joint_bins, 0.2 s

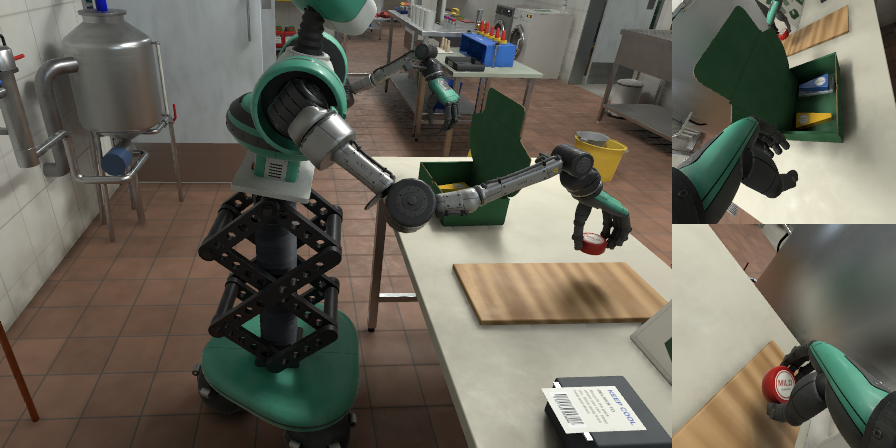R joints 61 28 -28 70 37 -71 -7, 699 -268 880, 6 -13 -99, 95 31 2, 52, tips 15 11 125, 21 79 125, 4 77 126, -13 71 121, -28 73 109. L joints 26 58 3 119 80 -91 -16, 442 288 955, -5 6 -100, -68 73 8, 33, tips 15 -23 124, 21 -71 125, 4 -71 125, -13 -72 122, -28 -74 109. Torso joints 215. Base. Camera 146 -1168 1402, -1 87 -49, 100 2 3

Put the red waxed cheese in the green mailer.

108 143 135 177 128 109 149 98 128 128 128 128 128 128 128 128 128 128 128 128 128 128 128 128 128 128 128 128 128 128 88 128 128 128 128 128 128 128 128 128 128 128 128 128 128 128 128 128 128 128
